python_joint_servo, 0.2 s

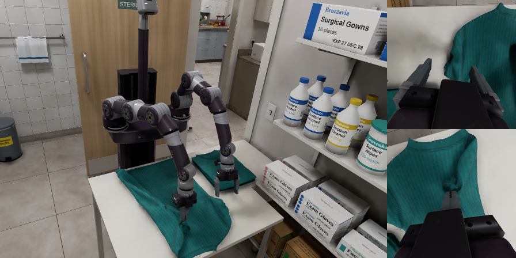R joints -19 75 -13 81 -13 29 32, 574 -39 889, 18 -6 -98, -3 -100 5, 3. L joints 7 29 58 61 27 14 -45, 542 222 910, 33 -7 -94, -22 -98 0, 94. Torso joints 799. Base. Camera 1285 -513 1815, -73 48 -48, 50 86 10
right.servo_j([-0.331, 1.307, -0.222, 1.417, -0.235, 0.499, 0.558])
right.gripper.move(0.003)
left.servo_j([0.121, 0.507, 1.019, 1.062, 0.471, 0.252, -0.777])
left.gripper.move(0.094)
torso.move(0.799)
base.move(0.000, 0.000, 0.000)

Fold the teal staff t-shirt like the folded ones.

right.servo_j([-0.377, 1.349, -0.229, 1.348, -0.270, 0.568, 0.667])
right.gripper.move(0.000)
left.servo_j([0.121, 0.507, 1.019, 1.062, 0.472, 0.253, -0.778])
